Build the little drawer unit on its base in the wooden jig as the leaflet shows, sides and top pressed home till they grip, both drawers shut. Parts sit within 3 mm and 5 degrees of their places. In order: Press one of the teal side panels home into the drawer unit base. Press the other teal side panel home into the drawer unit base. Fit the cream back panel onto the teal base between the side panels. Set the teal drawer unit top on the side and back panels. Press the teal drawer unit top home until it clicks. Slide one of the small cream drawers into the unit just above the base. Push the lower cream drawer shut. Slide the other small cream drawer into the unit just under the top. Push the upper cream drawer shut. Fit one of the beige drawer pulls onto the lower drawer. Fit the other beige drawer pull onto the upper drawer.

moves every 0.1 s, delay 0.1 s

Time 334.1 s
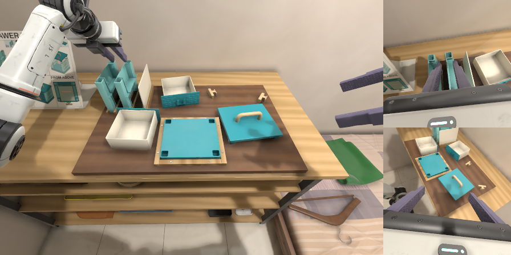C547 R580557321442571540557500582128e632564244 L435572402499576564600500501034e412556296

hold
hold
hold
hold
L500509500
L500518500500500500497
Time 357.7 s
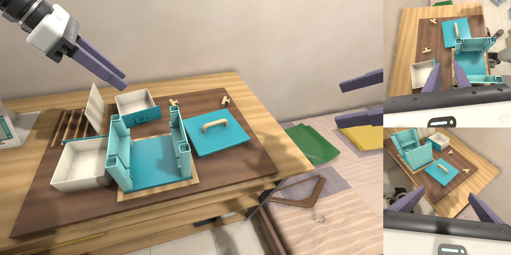C547 R580557321442571540556500583128e632564243 L453561348547584527550500413035e378519269

L460515522501457499500
L459517521501457499500
L458519521502458499500
L458519520503459500500
L462517517502462500500
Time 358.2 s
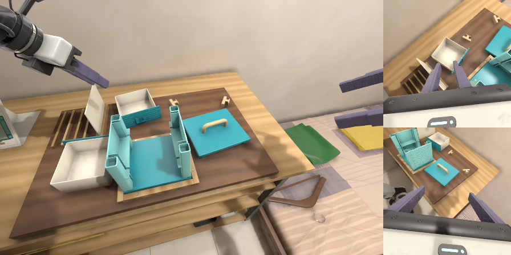C547 R580557321442571540557500582128e632564243 L428571361509582557599500484035e375519264

L468514513502468500500e509495512
L476510509501476501500
L484506506501484501500
L492504503
L498501500500498500500
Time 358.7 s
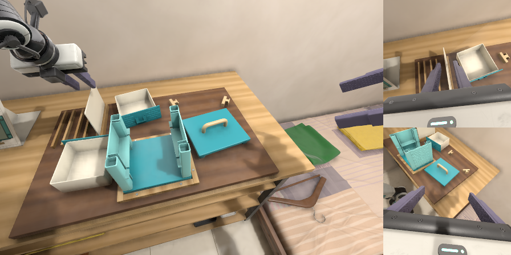C547 R580557321442571540557500582128e632564243 L417576366486581558597500523035e378517269

L500500500
hold
L500502500
L500509500
L500519500500500500491
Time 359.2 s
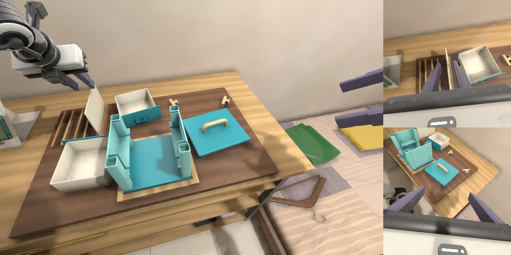C547 R580557321442571540557500582128e632564243 L417576366486581558597500524035e378518269

L500527500
L500529500500500500486
L500526500
L500520500
L500511500
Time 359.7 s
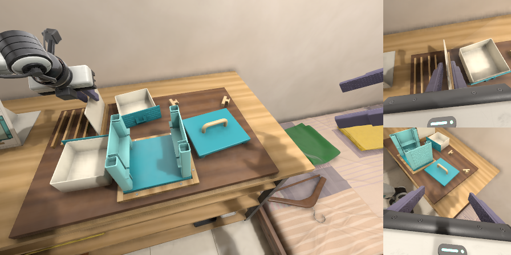C547 R580557321442571540557500582128e632564243 L417590366486581557597500524021e378523271

L500503500
hold
L500500500500500500478
hold
hold
hold
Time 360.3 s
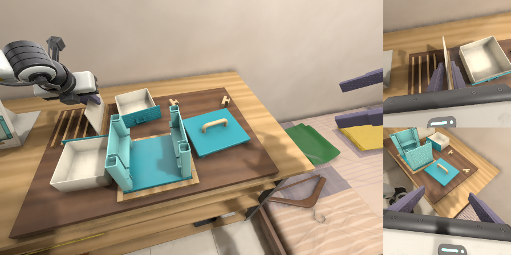C547 R580557321442571540557500583128e632564243 L417592366486581557597500524004e378523271

hold
hold
L500490500e500493498
L500479499e500490497
L503470498501502500500e498490494
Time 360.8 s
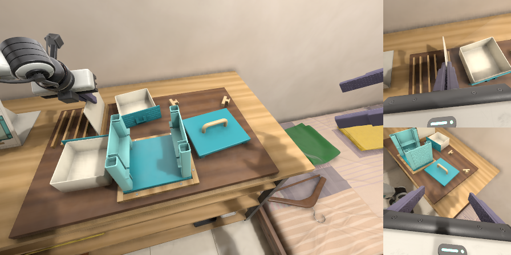C547 R580557321442571540557500582128e632564243 L417588366486581558597500524002e378521270

L505466497501504500500e497490492
L512460494503510500500e494491487
L520456490504516501500e491492482
L528456485503523500500e491494481
L536459482501530500500
